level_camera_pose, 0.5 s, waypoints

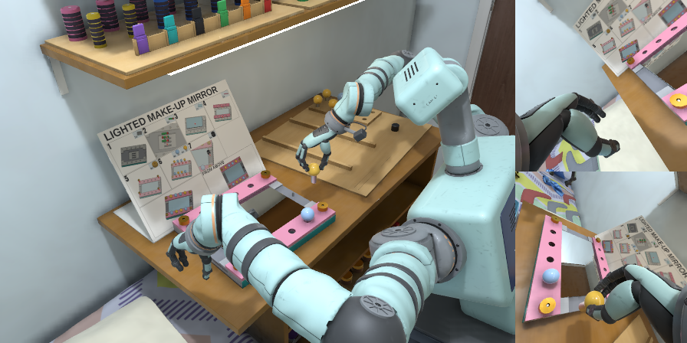R 114 614 924, 1 100 0, -100 1 5, 23, tips 13 22 104, 18 57 105, 3 58 105. L -151 618 591, 1 100 0, 84 -1 -54, 42, tips 12 -12 104, 18 -66 105, 3 -67 105. Base. Camera 754, -3 56 83, 100 5 0
R529654481501600500400501505023t500500500i500500500m500500500 L462655398501600500584499446042t500500500i500500500m500500500 B500500500

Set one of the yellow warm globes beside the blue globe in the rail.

R514655452500600500400500505008t501512497i499492498m500496499 Lt500499500
